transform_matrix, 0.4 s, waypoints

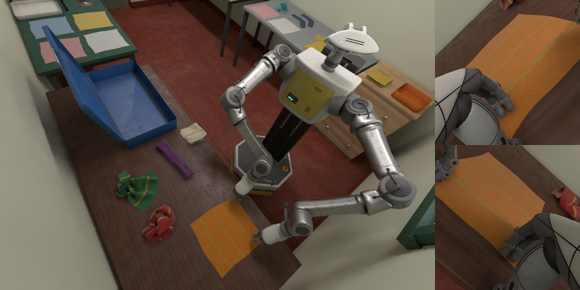R 640 134 800, -10 0 -99, 99 -1 -10, 41, tips 14 22 134, 26 80 136, 7 79 135, -11 43 71. L 696 337 799, -10 4 -99, -93 35 11, 41, tips 14 -22 134, 25 -80 135, 7 -79 135, -11 -44 72. Base. Camera 1049 197 1776, -44 -32 -84, -73 67 14
right matrix: 0.009 0.995 -0.102 0.640 1.000 -0.009 0.004 0.134 0.004 -0.102 -0.995 0.800; gripper: 0.041; thumb: 0.014 0.022 0.134; index: 0.026 0.080 0.136; middle: 0.007 0.079 0.135; ring: -0.011 0.043 0.071
left matrix: -0.351 -0.931 -0.100 0.696 -0.936 0.349 0.037 0.337 0.000 0.107 -0.994 0.799; gripper: 0.041; thumb: 0.014 -0.022 0.134; index: 0.025 -0.080 0.135; middle: 0.007 -0.079 0.135; ring: -0.011 -0.044 0.072
base: 0.000 0.000 0.000

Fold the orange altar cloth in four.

right matrix: 0.008 0.994 -0.109 0.641 1.000 -0.009 -0.007 0.134 -0.008 -0.109 -0.994 0.799; gripper: 0.042; thumb: 0.014 0.023 0.134
left matrix: -0.352 -0.931 -0.096 0.698 -0.936 0.350 0.033 0.337 0.003 0.102 -0.995 0.797; gripper: 0.042; index: 0.026 -0.080 0.135; middle: 0.007 -0.080 0.135
base: -0.019 0.005 -0.012
